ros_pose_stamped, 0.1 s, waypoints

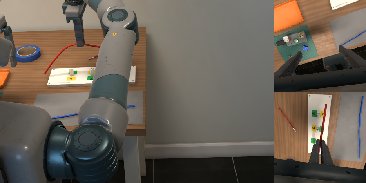R 768 15 1025, 9 4 -100, -99 -10 -9, 6. L 551 246 1054, 0 0 -100, 0 -100 0, 128. Camera -648 -520 1808, 81 19 -56, 19 -98 -5
right_pose: {position: {x: 0.7677, y: 0.0147, z: 1.0251}, orientation: {x: -0.740, y: 0.671, z: -0.018, w: 0.045}}
right_gripper: {position: 0.0057}
left_pose: {position: {x: 0.5514, y: 0.2462, z: 1.0542}, orientation: {x: -1.000, y: 0.000, z: 0.001, w: 0.000}}
left_gripper: {position: 0.1280}

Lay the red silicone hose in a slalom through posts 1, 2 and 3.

right_pose: {position: {x: 0.8265, y: -0.0246, z: 0.9451}, orientation: {x: -0.745, y: 0.665, z: -0.024, w: 0.045}}
right_gripper: {position: 0.0000}
left_pose: {position: {x: 0.5509, y: 0.2448, z: 1.0548}, orientation: {x: -1.000, y: 0.000, z: 0.000, w: 0.000}}
